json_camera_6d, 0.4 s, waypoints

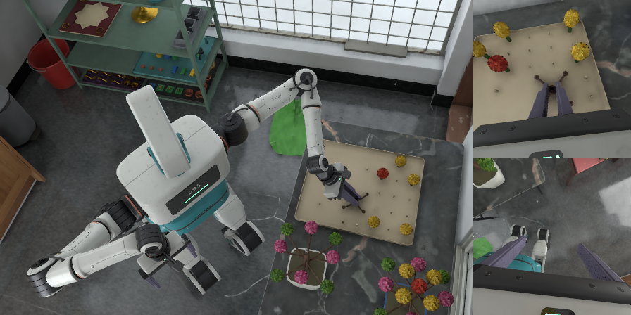R -185 334 1405, 14 50 85, -76 61 -23, 128. L 447 159 1755, 66 52 55, -29 84 -45, 17. Base. Camera 1671, -14 -50 -85
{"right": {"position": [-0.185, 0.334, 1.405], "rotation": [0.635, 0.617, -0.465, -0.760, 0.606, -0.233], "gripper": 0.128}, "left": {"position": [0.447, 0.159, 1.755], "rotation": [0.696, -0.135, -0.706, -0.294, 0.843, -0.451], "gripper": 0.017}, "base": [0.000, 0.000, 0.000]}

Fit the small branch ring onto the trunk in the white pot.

{"right": {"position": [-0.185, 0.334, 1.405], "rotation": [0.635, 0.617, -0.465, -0.760, 0.606, -0.233], "gripper": 0.128}, "left": {"position": [0.409, 0.105, 1.616], "rotation": [0.698, -0.141, -0.702, -0.287, 0.843, -0.455], "gripper": 0.000}, "base": [0.000, 0.000, 0.000]}
